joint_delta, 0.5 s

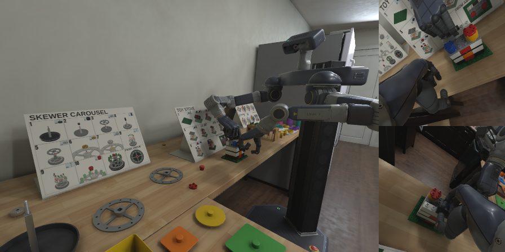R joints 2 78 -78 55 114 -92 -76, 435 72 95, -13 -6 -99, -65 76 4, 4, tips 18 33 107, 18 59 108, 7 45 63, -10 43 55, -22 42 51. L joints 81 83 -99 117 83 -48 -5, 413 229 76, 0 -1 -100, -76 65 0, 14, tips 18 -27 106, 17 -67 108, 7 -43 74, -10 -40 66, -22 -39 60. Torso joints 518. Base. Camera 764 988 373, -10 -97 -21, -100 9 2

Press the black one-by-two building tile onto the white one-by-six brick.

R500492497500495505496496t502511494i502489494m500500500r500500500l500500500 L500500501499501500499499t500500500i500500500m500500500r500500499l500500500 B500500500
